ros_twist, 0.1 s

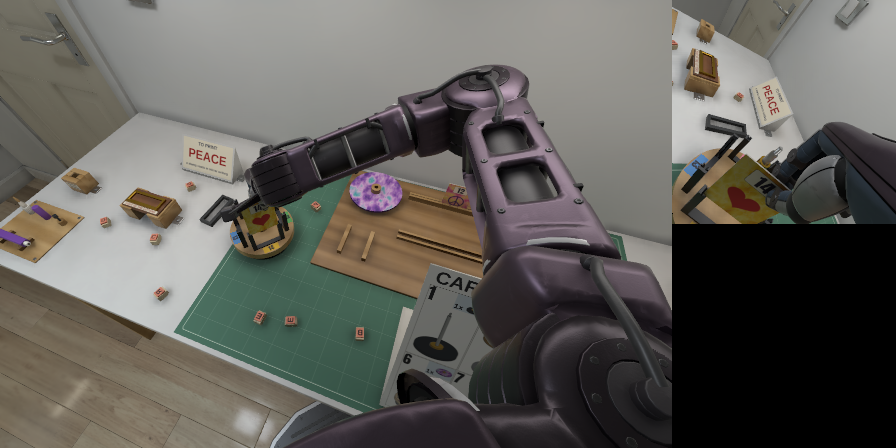R 522 -71 977, 11 2 -99, 99 4 11, 0, tips 13 33 104, 20 42 105, 6 43 106, -9 35 48, -18 35 44. Base. Head -26 54. Camera 117 -34 1431, 53 -26 -81, -44 -90 0

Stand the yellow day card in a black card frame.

twist: {linear: {x: 0.001, y: 0.001, z: -0.091}, angular: {x: 0.00, y: 0.00, z: 0.00}}
gripper: {position: 0.000}
thumb: {thumb_x: 0.000, thumb_y: 0.000, thumb_z: 0.000}
index: {index_x: 0.000, index_y: 0.000, index_z: 0.000}
middle: {middle_x: 0.000, middle_y: 0.000, middle_z: 0.000}
ring: {ring_x: 0.000, ring_y: 0.000, ring_z: 0.000}
little: {little_x: 0.000, little_y: 0.000, little_z: 0.000}
cmd_vel: {linear: {x: 0.000, y: 0.000}, angular: {z: 0.00}}
head: {pan: 0.00, tilt: 0.00}
